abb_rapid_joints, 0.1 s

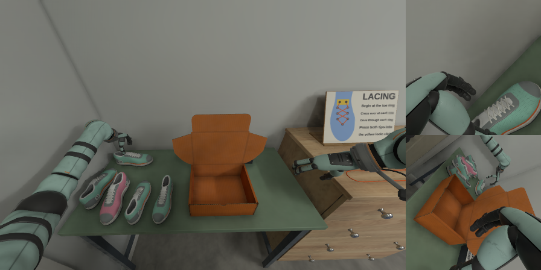R joints 41 90 -24 118 130 -64 -33, 443 -265 1065, 32 0 -95, 17 98 6, 58, tips 13 4 105, 18 75 106, 3 75 105. L joints 46 50 -5 62 67 -81 27, 626 491 937, 0 0 -100, -99 -16 0, 63, tips 13 -2 105, 18 -77 105, 4 -77 105. Torso joints 260. Base. Camera 141 17 1403, 81 11 -58, 13 -99 -1
T_ROB_R: MoveAbsJ [41.0,90.1,-24.5,118.0,130.2,-64.3,-33.1], vmax, fine, tool0;
T_ROB_R: g_MoveTo 58.4;
T_ROB_R: Set_thumb [12.8,3.8,105.0];
T_ROB_R: Set_index [17.7,74.7,105.7];
T_ROB_R: Set_middle [3.4,75.0,105.3];
T_ROB_L: MoveAbsJ [46.1,50.4,-5.2,62.0,67.5,-81.4,27.4], vmax, fine, tool0;
T_ROB_L: g_MoveTo 62.9;
T_ROB_L: Set_thumb [12.8,-1.8,104.5];
T_ROB_L: Set_index [17.8,-77.5,104.9];
T_ROB_L: Set_middle [3.5,-77.2,105.3];
Set_torso [259.5];
Set_base [0.0,0.0,0.0];

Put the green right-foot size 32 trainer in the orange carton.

T_ROB_R: MoveAbsJ [40.6,90.3,-24.2,117.9,130.5,-64.1,-33.5], vmax, fine, tool0;
T_ROB_R: g_MoveTo 58.3;
T_ROB_R: Set_thumb [12.8,3.7,105.0];
T_ROB_R: Set_middle [3.4,75.1,105.3];
T_ROB_L: MoveAbsJ [46.0,50.4,-5.2,62.5,67.4,-81.7,27.7], vmax, fine, tool0;
T_ROB_L: Set_thumb [12.8,-1.7,104.5];
T_ROB_L: Set_middle [3.5,-77.3,105.3];
Set_base [5.8,24.5,-0.6];
